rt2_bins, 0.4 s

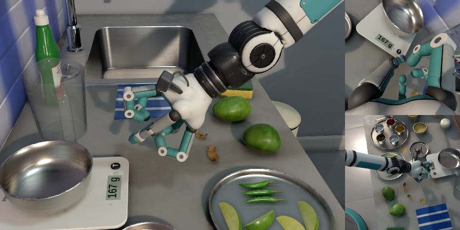R 655 -510 81, 59 -51 -63, -77 -60 -24, 20, tips 0 0 146, 26 -8 108, 16 22 108, -16 22 109, -26 -9 108. Camera 1008 -139 444, -66 -54 -53, -64 77 2

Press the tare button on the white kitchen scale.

0 147 112 108 139 140 128 223 128 128 128 128 128 128 128 128 128 128 128 128 128 128 128
